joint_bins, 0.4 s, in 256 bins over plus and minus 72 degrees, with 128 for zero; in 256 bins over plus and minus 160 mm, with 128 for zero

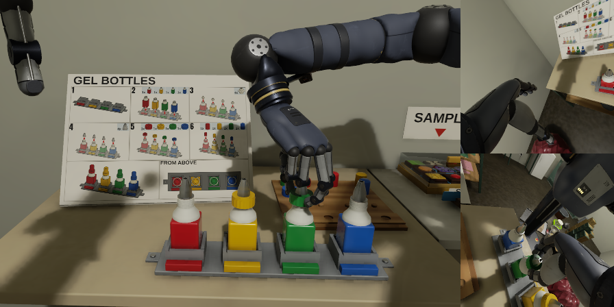R joints 98 31 -102 88 131 -98 -114, 446 -133 126, 0 0 -100, -98 18 0, 30, tips 15 23 124, 24 68 125, 7 68 125, -10 40 65, -21 39 58. L joints 100 53 -66 110 76 -97 53, 523 227 323, 0 0 -100, -100 0 0, 96, tips 15 12 123, 21 -106 124, 4 -106 125, -13 -107 122, -28 -104 102. Torso joints 586. Base. Camera 201 323 351, 62 -72 -31, -75 -66 2

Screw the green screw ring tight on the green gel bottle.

132 151 124 148 130 173 189 37 128 131 128 128 127 127 128 126 127 128 128 126 128 128 126 128 128 128 128 128 128 128 255 128 128 128 128 128 128 128 128 128 128 128 128 128 128 128 127 128 128 128
